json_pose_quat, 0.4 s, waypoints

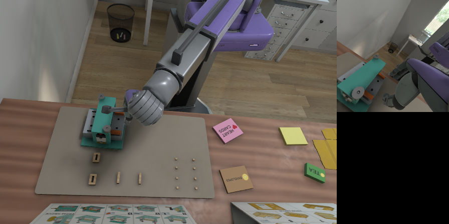R 384 -444 144, -4 -13 -99, -98 19 2, 50, tips 15 15 122, 24 80 123, 6 80 123, -9 31 79, -18 32 71. Base. Camera 800 -519 766, -53 27 -81, 23 96 18
{"arm": {"position": [0.384, -0.444, 0.144], "rotation": [0.059, 0.635, -0.769, 0.037], "gripper": 0.050, "thumb": [0.015, 0.015, 0.122], "index": [0.024, 0.080, 0.123], "middle": [0.006, 0.080, 0.123], "ring": [-0.009, 0.031, 0.079], "little": [-0.018, 0.032, 0.071]}, "base": [0.000, 0.000, 0.000]}

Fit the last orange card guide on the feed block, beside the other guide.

{"arm": {"position": [0.382, -0.441, 0.147], "rotation": [0.059, 0.635, -0.769, 0.035], "thumb": [0.014, 0.015, 0.122], "index": [0.024, 0.081, 0.123], "ring": [-0.009, 0.031, 0.078], "little": [-0.018, 0.033, 0.071]}}
